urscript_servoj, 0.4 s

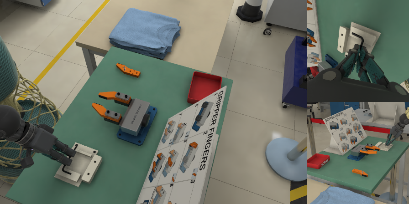R joints 158 13 5 126 -39 -5 -59, 697 -206 42, 48 16 -86, -87 -3 -49, 4. Torso joints 455. Camera 1060 -401 787, -21 55 -81, 92 38 2
servoj([2.7645, 0.2316, 0.0950, 2.1940, -0.6874, -0.0958, -1.0338])
rq_move(245)
set_torso([0.455])

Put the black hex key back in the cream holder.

servoj([2.7441, 0.2021, 0.0800, 2.1994, -0.6885, -0.0595, -1.0278])
rq_move(255)
